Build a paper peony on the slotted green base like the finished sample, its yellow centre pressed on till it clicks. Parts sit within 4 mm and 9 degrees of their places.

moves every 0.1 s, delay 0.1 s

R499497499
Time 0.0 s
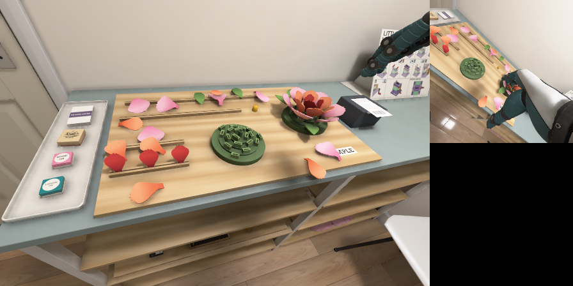C544 R575522312500600500460500592096t515488623i521606624m504606625r487607622l472604602e625525243 E476530

Rm500498500
Ri498500500m500481499r500489501l500498501
Ri496500500m500456485r500458494l502476507
Ri495500500m502446462r502437467l506446496
Rm502461457r503451448l507440468
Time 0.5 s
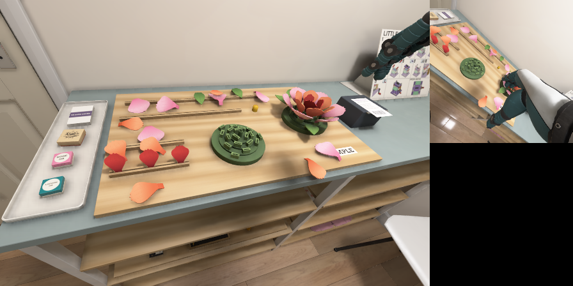C544 R575522312500600500460500592085t515488623i518605624m504570616r487574619l473587608e625525243 E476530

Ri498500500m502484471l505464455
Rl501491466
Rm500499494l500501485
Rm500500495r500501495
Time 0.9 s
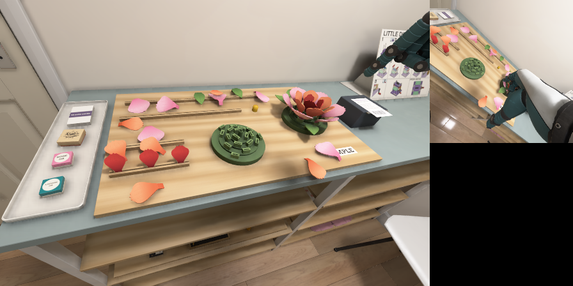C544 R575522312500600500460500592072t515488623i515605624m506543579r490539571l479538563e625525243 E476530

R499495498l500500497e501502504
R499488497501500500500e502495502
R499479496e503485500
R499472496e502472494
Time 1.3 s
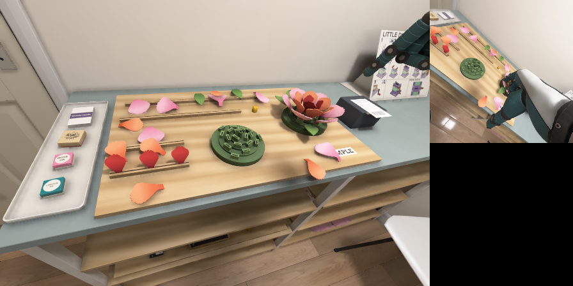C543 R574522312500600500460499592072t515488623i515606624m506544574r490540566l478539560e625524242 E476530

R499467497e499460486
R498469499e500463490
R498472500e502471497
R498476501e504478503
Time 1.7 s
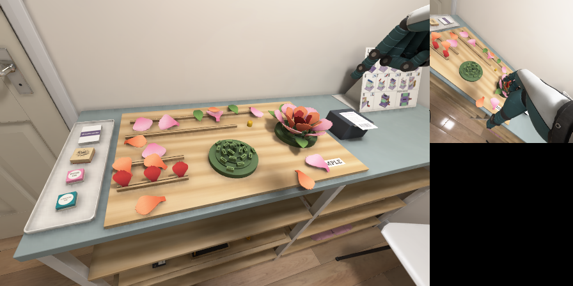C540 R572523318500600501460499592072t515488623i515606624m506544574r490540566l478539559e622520244 E476530

R498475501e503475499
R498475501e502474499
R497476501e502474500
R497480501e505483506
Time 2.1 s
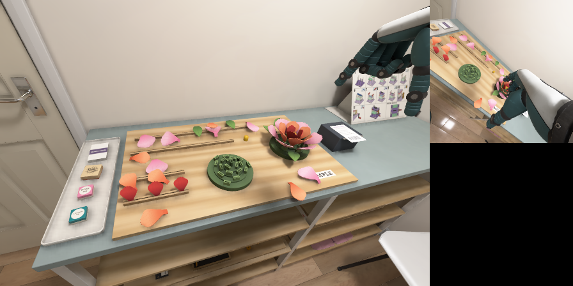C537 R569526324500600501459499591072t515488623i515606624m506544574r490540566l478539559e619519247 E476530

R498487502e507495513
R498494502499500500500e506503513
Re503504507
hold
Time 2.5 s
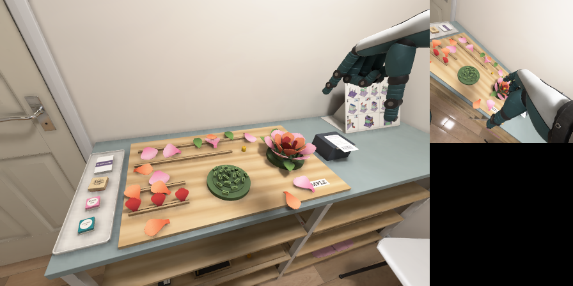C536 R567530329500600500459500591072t515488623i515606624m506544574r490540566l478539559e620524254 E476530

R497498499
hold
hold
R499496501501500500500
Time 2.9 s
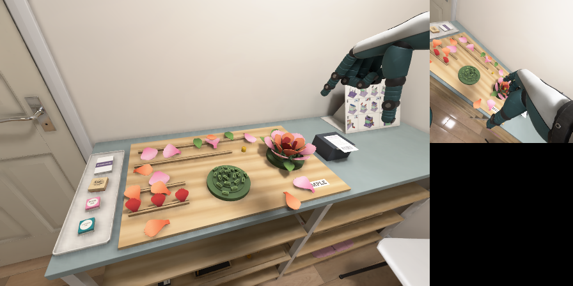C536 R567530328500600500459500591072t515488623i515606624m506544574r490540566l478539559e620524253 E476530

R501494504502501501500
R503492508503502503500
R505489513504503505500
R508485519506505506500
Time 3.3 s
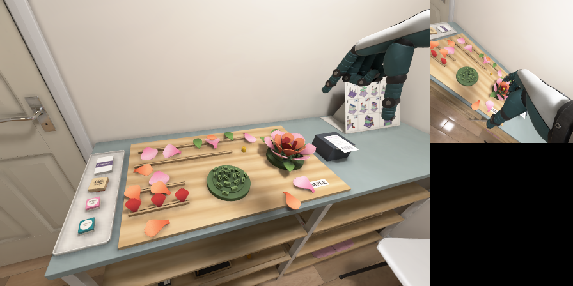C536 R568528331497600503461496592072t515488623i515606624m506544574r490540566l478539559e620527256 E476530

R512482524507506508500
R516480528509508510500
R521480533509509512500
R525481537509511513500
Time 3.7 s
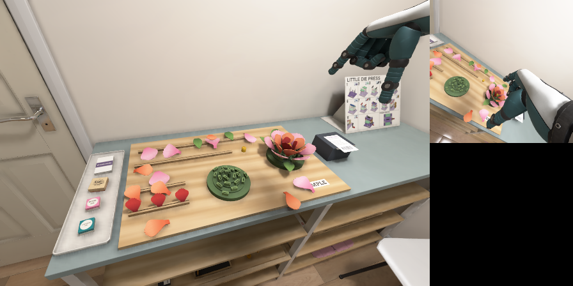C536 R573522341485598514471482594072t515488623i515606624m506544574r490540566l478539559e621533263 E476530

R529482541509513514500
R532485543509514516500
R536490545508515517500e493533537
R539497549507517518500e489533538
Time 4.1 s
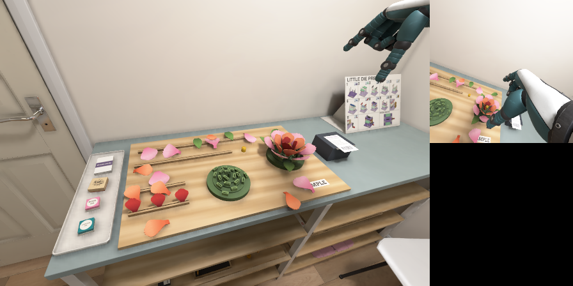C536 R586516359469590529494467594072t515488623i515606624m506544574r490540566l478539559e620544275 E476530

R540504551505518518500e486531537
R539512552503519518500e482531539
R536521553501519517500e478529539
R531531553499520517500e474527538
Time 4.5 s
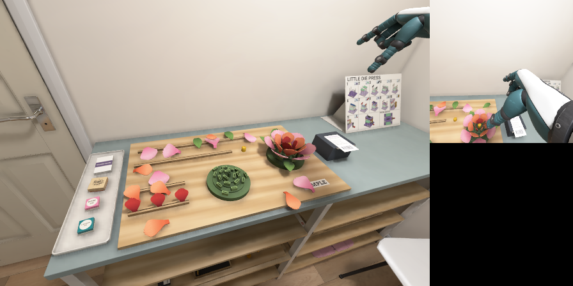C536 R602519380456578544526465590072t515488623i515606624m506544574r490540566l478539559e613556289 E476530

R526539552497520516500e471525536
R519545550495519514500
R510550548493518512500
R500554544492517510500
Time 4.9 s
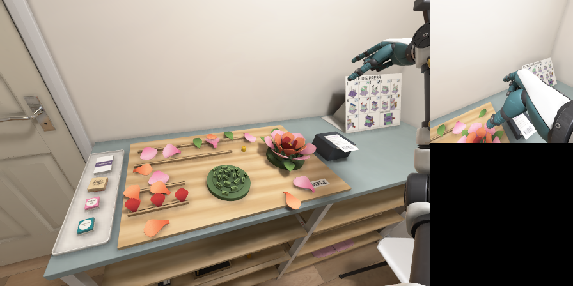C536 R612535401452571551555479581072t515488623i515606624m506544574r490540566l478539559e600565304 E476530

R491555540491515508500
R484554535490513505500
R477551531490512503500
R472548527490510502500
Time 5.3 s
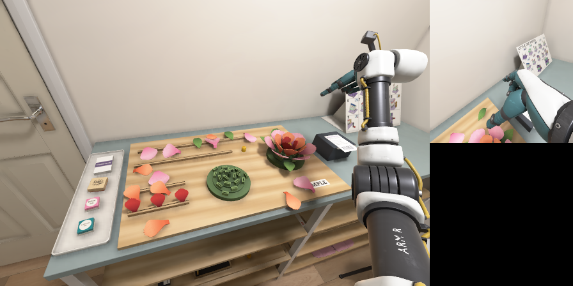C536 R608558418454573551571496570072t515488623i515606624m506544574r490540566l478539559e584571314 E476530

R468544522490508500500
R466538518491506499500
R465533514492505497500
R467527510493504497500
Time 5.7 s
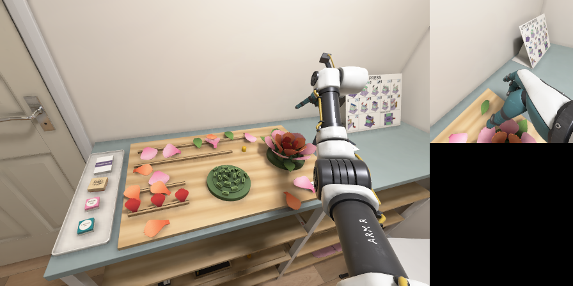C536 R596577427459579545578505562072t515488623i515606624m506544574r490540566l478539559e569573321 E476530

R469523507494503497500
R473517505495502497500
R477513503496501497500
R483508501
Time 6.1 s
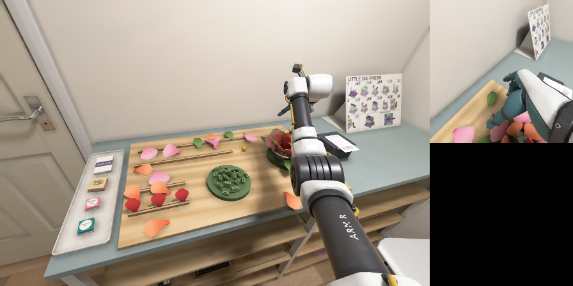C536 R584586431464584540581507559072t515488623i515606624m506544574r490540566l478539559e560573323 E476530

R489505500499500498500
R494502499499500499500
hold
hold
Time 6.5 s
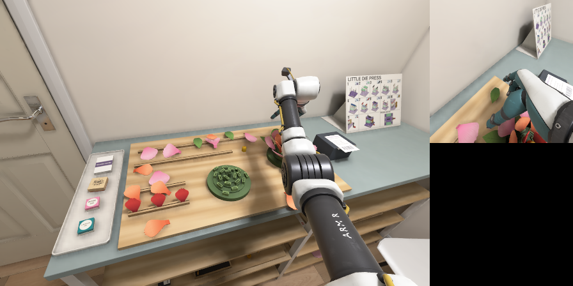C536 R580589431466586538581506559072t515488623i515606624m506544574r490540566l478539559e557573324 E476530

hold
hold
R499497497
R499495495
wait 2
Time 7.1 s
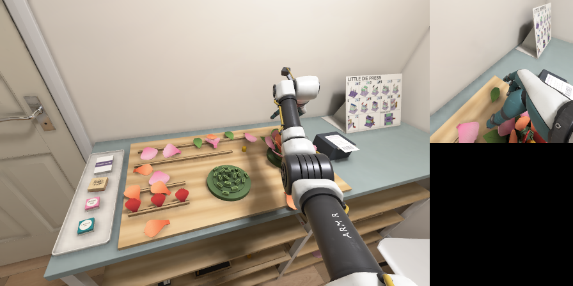C536 R580588431466586538581507559072t515488623i515606624m506544574r490540566l478539559e558574323 E476530

hold
hold
B500502507
B498506522
B497511540
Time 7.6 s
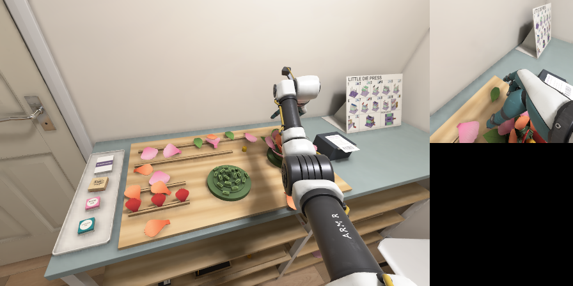C536 R580589431465586538581507559072t515488623i515606624m506544574r490540566l478539559e555574323 E476530

B496514552
B496516555
B496514549
B497510536
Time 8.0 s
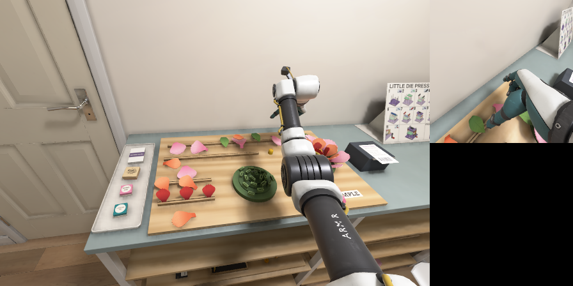C536 R580588431466586538581506559072t515488623i515606624m506544574r490540566l478539559e555574324 E476530

B499504518
hold
hold
hold
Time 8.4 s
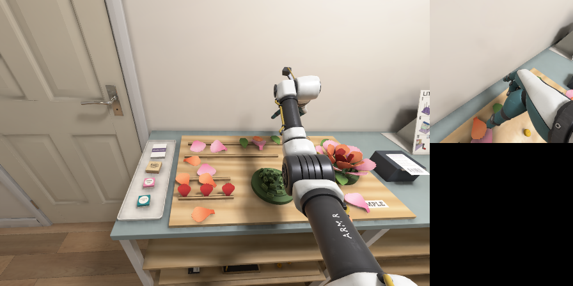C536 R581589431466586538581507558072t515488623i515606624m506544574r490540566l478539559e558573323 E476530

hold
hold
hold
hold
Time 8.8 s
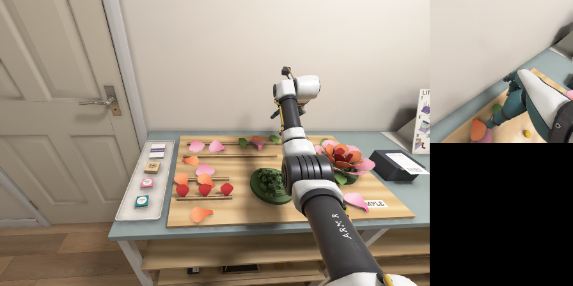C536 R580588431466586538581506559072t515488623i515606624m506544574r490540566l478539559e558574323 E476530

hold
hold
hold
R502515494t500503501i500497501
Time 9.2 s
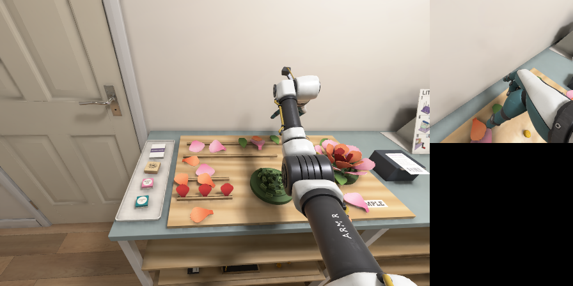C536 R580589431466586538581507559072t515488623i515606624m506544574r490540566l478539559e558574323 E476530

R504533490t500512502i500489502
R505547488500501499500t500511501i500489501
R504547489t500512500i500487500
R502541492t500509500i500489500
